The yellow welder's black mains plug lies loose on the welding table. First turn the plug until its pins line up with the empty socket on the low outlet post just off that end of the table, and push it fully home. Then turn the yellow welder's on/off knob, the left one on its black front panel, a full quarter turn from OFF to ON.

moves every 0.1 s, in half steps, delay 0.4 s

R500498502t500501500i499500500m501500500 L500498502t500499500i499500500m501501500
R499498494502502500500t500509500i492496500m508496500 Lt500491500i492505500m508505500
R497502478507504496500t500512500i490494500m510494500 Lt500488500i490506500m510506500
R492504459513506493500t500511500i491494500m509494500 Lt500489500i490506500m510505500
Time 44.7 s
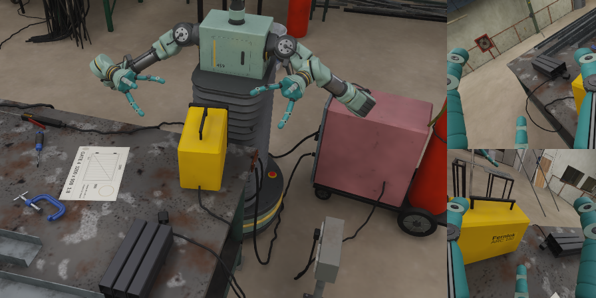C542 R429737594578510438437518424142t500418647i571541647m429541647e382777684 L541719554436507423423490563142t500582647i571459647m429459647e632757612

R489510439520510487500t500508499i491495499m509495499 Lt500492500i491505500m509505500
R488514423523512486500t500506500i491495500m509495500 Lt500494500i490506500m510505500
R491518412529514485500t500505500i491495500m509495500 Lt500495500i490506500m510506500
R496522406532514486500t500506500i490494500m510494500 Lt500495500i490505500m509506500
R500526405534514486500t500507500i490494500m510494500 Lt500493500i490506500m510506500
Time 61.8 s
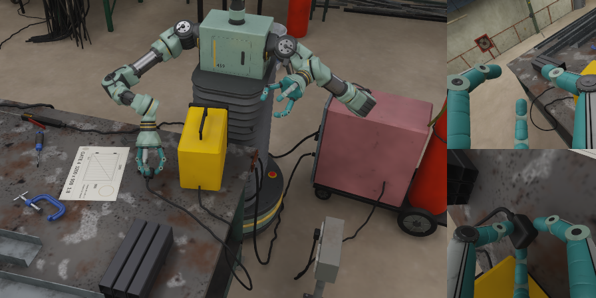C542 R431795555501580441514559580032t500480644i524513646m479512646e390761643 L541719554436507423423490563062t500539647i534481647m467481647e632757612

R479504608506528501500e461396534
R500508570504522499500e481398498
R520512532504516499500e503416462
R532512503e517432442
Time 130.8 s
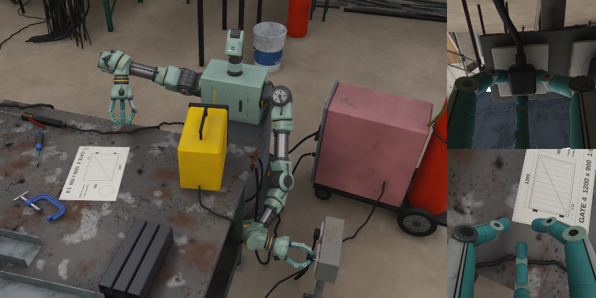C542 R398786615502581442405520524035t500475647i521512646m478513647e370771705 L588885526596514476516543589030t500526645i522487645m485493645e563852598

L524498496
L528498495
L530498495
L534498494t500459474i456525459m540521457
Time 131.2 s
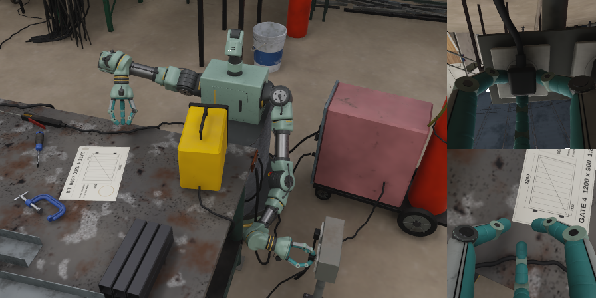C542 R398786615502581442405520524035t500475647i521512646m478513647e370771705 L590885525596514476516543589029t500526645i521487645m485493645e564852598

L534498494
R504496501 L532498494m539521459
Li463529463m535519466
hold
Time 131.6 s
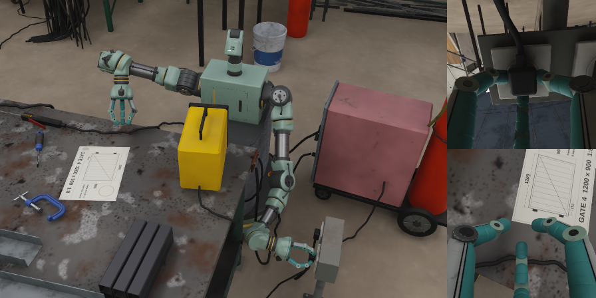C542 R398786615502581442405520524035t500475647i521512646m478513647e370771705 L590885525596514475516543589029t500527645i521488644m485494644e564852598

L522506497
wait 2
L516506498
L513506501
L507506502
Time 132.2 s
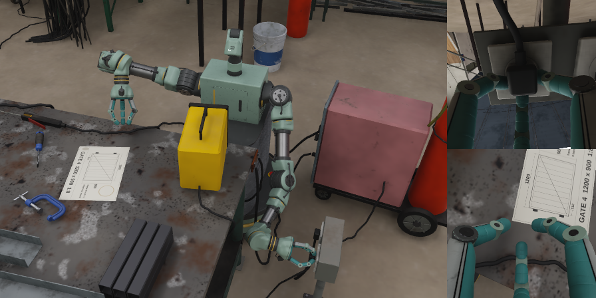C542 R398786615502581442405520524035t500475647i521512646m478513647e370770705 L592883525596513476516543589024t500527645i514484642m489495640e565851598

L505506503t500468483i470522475m528515476
L505506503t500488496i488509494m511506494
L505506503t500501500i500501500m500501500
R502498500 Lt500502500i502500500m499500500
Lt500503500i503500500m498499500
Lt500504500i503500500m497499500
Lt500508501i510498502m487492503
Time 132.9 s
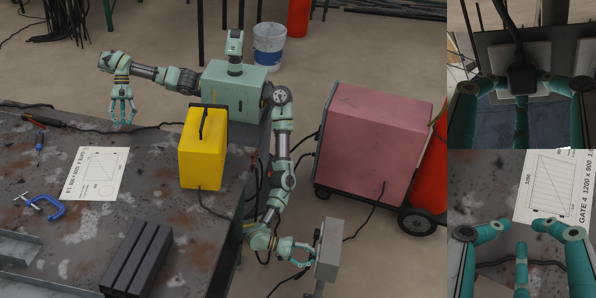C542 R398786615502581442405520524035t500475647i521512646m478513647e370771705 L591884525596513476516543589025t500527645i514483643m489495641e565852598

R502496501 Lt500506501i513498503m483489504
Lt500502501i512501503m482488505
Li507502502m482488505
Lm483489505
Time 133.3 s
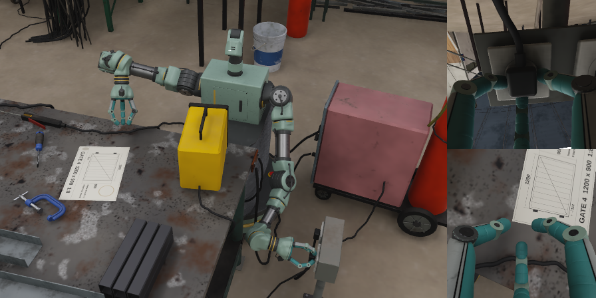C542 R398786615502581442405520524035t500475647i521512646m478513647e370771705 L592884525596513476516543589032t500531645i517481643m485493642e565852598

R502496501 Lm484490504
L508494500m484490504
hold
Lm485491504
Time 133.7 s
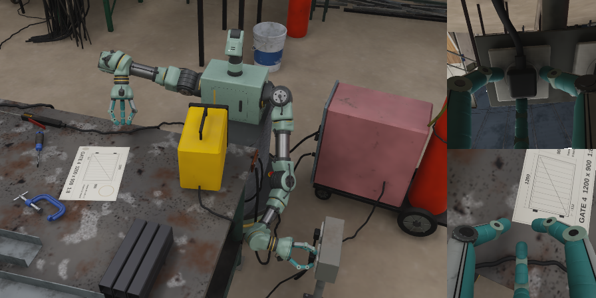C542 R398786615502581442405520524035t500475647i521512646m478513647e370771705 L591885525596514476516543589050t500535646i530482646m475486644e565852598

hold
hold
L504496501
L495498503
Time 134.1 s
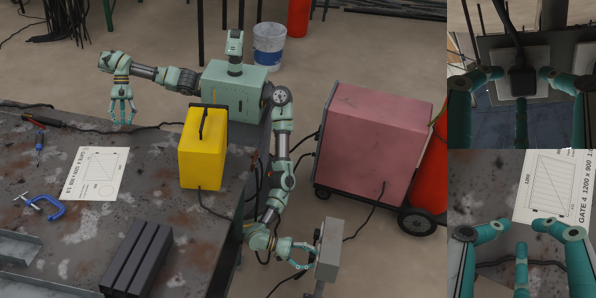C542 R398786615502581442405520524035t500475647i521512646m478513647e370771705 L590885525596513475517543589054t500535646i530482647m470483645e564852598

L483500508
L470504511t500497501i496502500m502501500
L464508513t500496501i495503500m501501498
R500498502 L468508512t500495500m502501498
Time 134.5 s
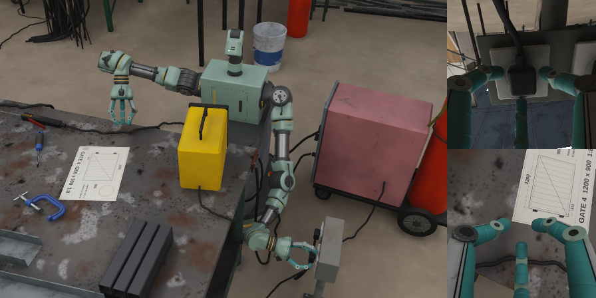C542 R398786615502581442405520524035t500475647i521512646m478513647e370771705 L590885525596513475517543589057t500535646i530482647m466480647e564852598

L479506507t500494500i495503500m505503498
L489504505t500494500i495503500m505503499
Lt500495500i495503500
Lt500494500i495503500m504503500
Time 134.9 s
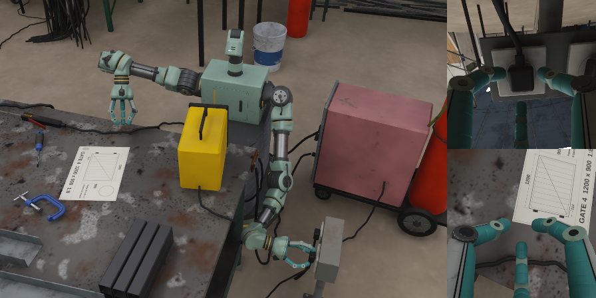C542 R398786615502581442405520524035t500475647i521512646m478513647e370771705 L586886527596514476516543589057t500532647i527484647m460477648e562853599

Lt500494500i495503500m504503500
Lt500494500i495503500m504503500
Lt500494500i495503500m504502500
Lt500494500i495503500m504502500
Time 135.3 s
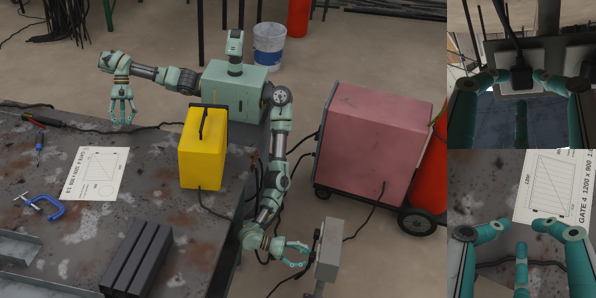C542 R398786615502581442405520524035t500475647i521512646m478513647e370771705 L584887527596514476516543589045t500525647i522487647m465479647e559853599

R502496501 Lt500494500i495503500m504502500
Lt500494500i495503500m504502500
Lt500494500i495503500m504502500
Lt500494500i495503500m504502500
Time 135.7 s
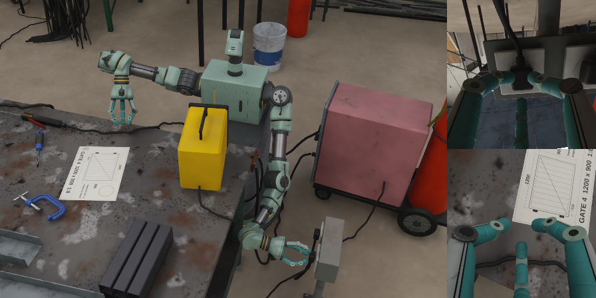C542 R398786615502581442405520524035t500475647i521512646m478513647e370771705 L584887527596514476516543589030t500517647i515491647m470483647e559853599

L500498502t500494499i495503499m504502500
Lt500495499i495503499m504502500
Li495503500m504503500
Lm504503500
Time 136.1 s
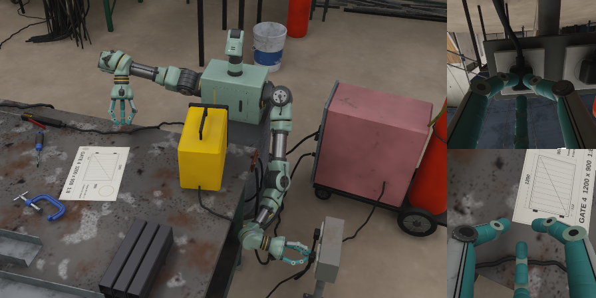C542 R398786615502581442405520524035t500475647i521512646m478513647e370771705 L584887527596514476516543589017t500509647i510494647m474485647e559853599

Lt500498500m504503500
Lt500509499i506497498m508504500
Lt500508499m508504500
R502498501 Lm509505499
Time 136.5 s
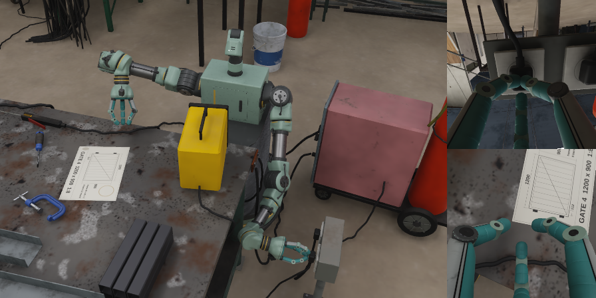C542 R398786615502581442405520524035t500475647i521512646m478513647e370771705 L584887527596514476516543589010t500506647i507495648m478488647e559853599

R502498501 Li504498500m509504498
Lt500495500i497502500m503502498
Lt500495500m502501498
Lt500495500
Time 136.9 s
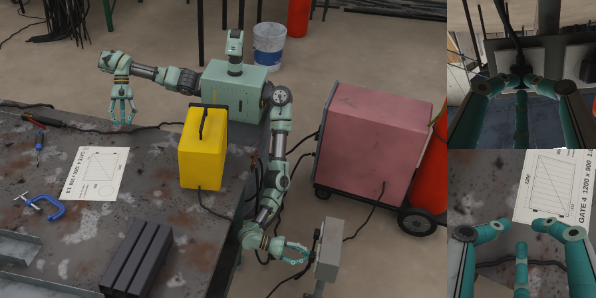C542 R398786615502581442405520524035t500475647i521512646m478513647e370771705 L584886527596513476516543589015t500513646i510494646m482490648e559853599

Lt500495500i496502500
Lt500495500i496502500
Lt500496500i496502500m502501499
Lt500497499i497503498m506503498
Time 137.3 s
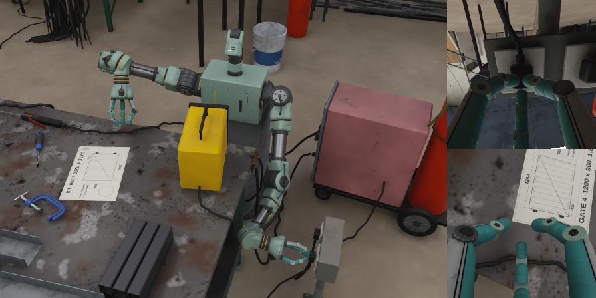C542 R398786615502581442405520524035t500475647i521512646m478513647e370771705 L584886527596513476516543589012t500510646i509494646m482490648e559853599

Lt500497498i496503497m507504497
hold
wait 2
L497502503t500499499i498503498m506503498
L493502504t500502499i501501499
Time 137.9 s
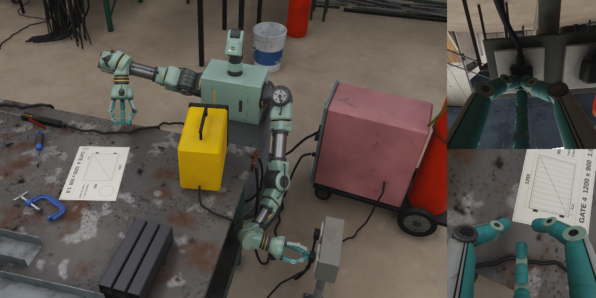C542 R398786615502581442405520524035t500475647i521512646m478513647e370771705 L584886527596513476516543589007t500506646i506495646m482490647e559853599

L491502504t500507500i505499500m505503499
Lt500508500i507497500m505503499
Lm506503499
Li503498501m502501500
Lt500496501i497502501m504502500
Lm505503500
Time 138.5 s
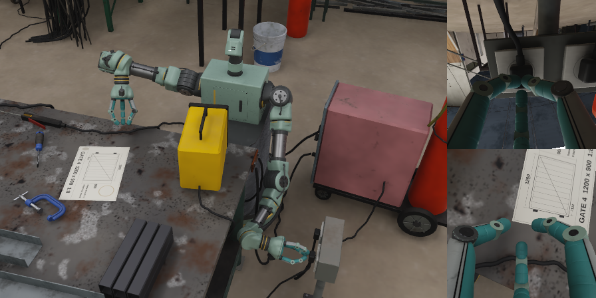C542 R398786615502581442405520524035t500475647i521512646m478513647e370771705 L583887528596513476516543589010t500510646i509495646m484491647e558853599

Lt500495500i495503500
Lt500494500i495503500m505503500
Lt500494500i495503500m505503500
Lt500497499i497502499m503502499
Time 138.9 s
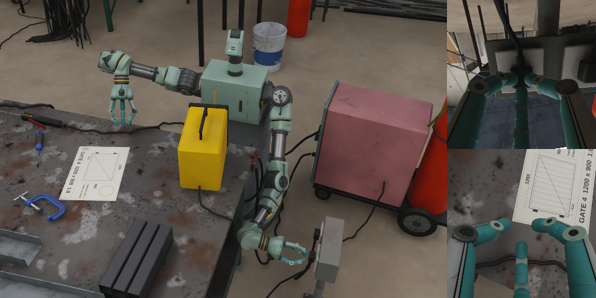C542 R398786615502581442405520524035t500475647i521512646m478513647e370771705 L583887528596514476516543589010t500513647i511493647m488493647e558853599

Lt500495497i493504496m507504496
Lt500494497m507504496
hold
hold
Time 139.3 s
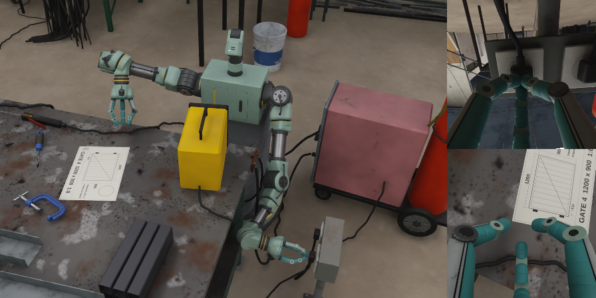C542 R398786615502581442405520524035t500475647i521512646m478513647e370771705 L583887528596514476516543589000t500507648i507496648m493496648e558853599

L504498501
L508498500
L514498499
L516498498
L518498498
L516496498
L520498497t500495497m506503497
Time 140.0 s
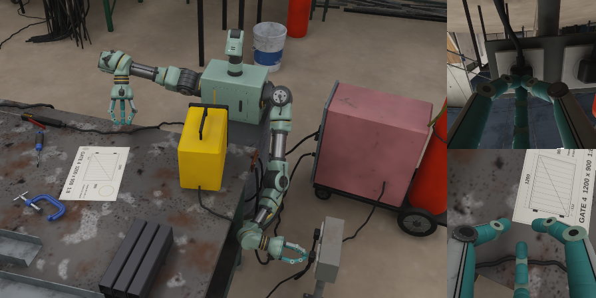C542 R398786615502581442405520524035t500475647i521512646m478513647e370771705 L583887528596514476516543589000t500507647i506496647m493496647e558853599

L522498497
L526498496t500495497i494503497
L528498495m505502498
L532498496t500488494i485507491m514507492
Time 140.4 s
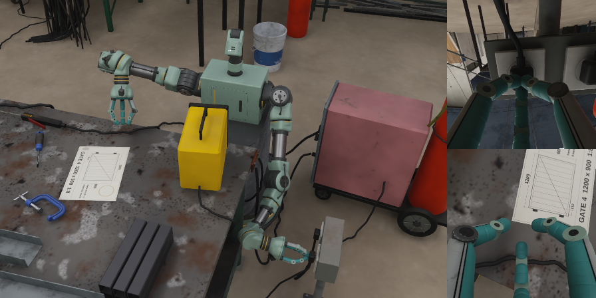C542 R398786615502581442405520524035t500475647i521512646m478513647e370771705 L584887527596514475516543589000t500507647i506496647m494497647e559853599

L536498497t500473481i468518471m531517472
L538498497t500461466i457524448m542523449
L542498496t500460464i456525444m543524445
L538498495t500461465i457525445
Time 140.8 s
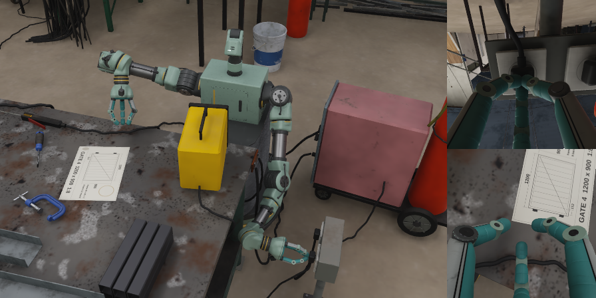C542 R398786615502581442405520524035t500475647i521512646m478513647e370771705 L584887527596514475517543589000t500507647i506497647m494497646e559853599

L538496495
L540496495
L542496494
L544496494
